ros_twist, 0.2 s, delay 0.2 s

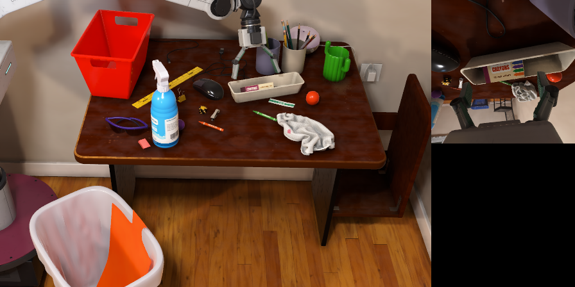R 946 103 73, 13 -46 -88, 97 26 1, 126. Base. Camera 775 -1481 1130, 2 76 -65, 100 -1 2

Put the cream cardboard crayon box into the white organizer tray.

twist: {linear: {x: -0.060, y: 0.018, z: 0.130}, angular: {x: 0.00, y: 0.00, z: 0.00}}
gripper: {position: 0.126}
cmd_vel: {linear: {x: 0.000, y: 0.000}, angular: {z: 0.00}}
